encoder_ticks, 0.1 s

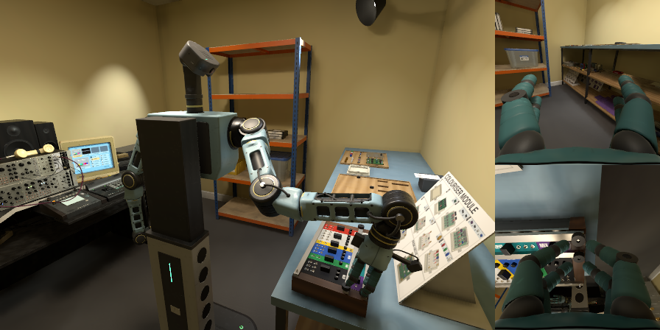R joints -56 23 97 72 55 -114 96, -148 -617 940, 2 26 -97, -100 9 0, 22, tips 19 -19 130, 19 20 131, -19 16 130, -19 -16 130. L joints -9 35 -80 38 48 96 88, 204 260 733, 83 -54 10, -55 -84 4, 112, tips 19 66 131, 19 -66 131, -19 -66 131, -19 66 131. Torso joints 766. Base. Camera -730 -601 1401, 86 42 -28, 44 -90 -2
1406,2312,3155,2871,2677,754,3142,22,19,-19,130,19,20,131,-19,16,130,-19,-16,130,1948,2443,1143,2484,2593,3139,3052,112,19,66,131,19,-66,131,-19,-66,131,-19,66,131,766,0,0,2048

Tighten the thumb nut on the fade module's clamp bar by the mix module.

1343,2296,3085,2927,2688,806,2803,23,19,-20,131,19,20,131,-19,19,131,-19,-19,131,1948,2443,1143,2484,2593,3139,3052,112,19,66,131,19,-66,131,-19,-66,131,-19,66,131,766,0,0,2048
